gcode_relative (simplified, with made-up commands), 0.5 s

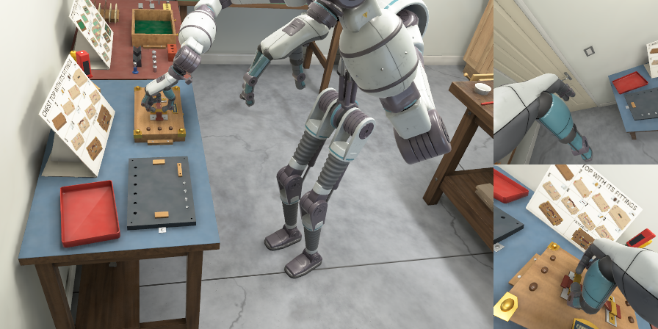R 625 -341 878, 1 0 -100, 94 -34 1, 13, tips 24 34 134, 26 78 136, 9 56 78. L 646 427 1415, 0 0 -100, -100 0 0, 119, tips 21 14 152, 30 -130 154, 6 -130 154. Base. Camera 1180 1110 1906, -45 -63 -64, -86 51 10

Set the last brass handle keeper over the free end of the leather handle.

T1 G91 G1 X-0.7 Y-1.7 Z-6.6 A0.3 B0.0 C-0.2 S0.0
T1 M100 (thumb) -0.8 1.0 -1.3
